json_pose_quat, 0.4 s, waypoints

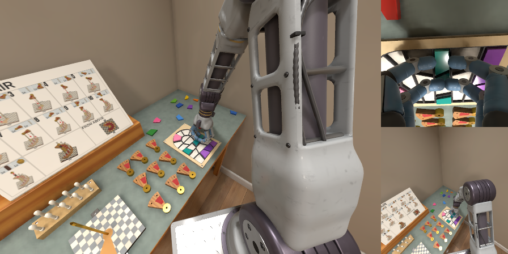R 727 34 813, -11 14 -98, -77 -63 0, 15, tips 19 -19 131, 18 13 131, -18 7 128, -18 -7 128. Base. Head -12 44. Camera 313 173 1322, 70 -15 -70, -21 -98 0
{"arm": {"position": [0.727, 0.034, 0.813], "rotation": [0.037, -0.900, 0.426, 0.081], "gripper": 0.015, "thumb": [0.019, -0.019, 0.131], "index": [0.018, 0.013, 0.131], "middle": [-0.018, 0.007, 0.128], "ring": [-0.018, -0.007, 0.128]}, "base": [0.000, 0.000, 0.000], "head": [-0.209, 0.769]}

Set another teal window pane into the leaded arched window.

{"arm": {"position": [0.727, 0.034, 0.821], "gripper": 0.018, "thumb": [0.019, -0.020, 0.131], "index": [0.018, 0.014, 0.131], "middle": [-0.018, 0.008, 0.128], "ring": [-0.018, -0.008, 0.128]}, "head": [-0.207, 0.769]}
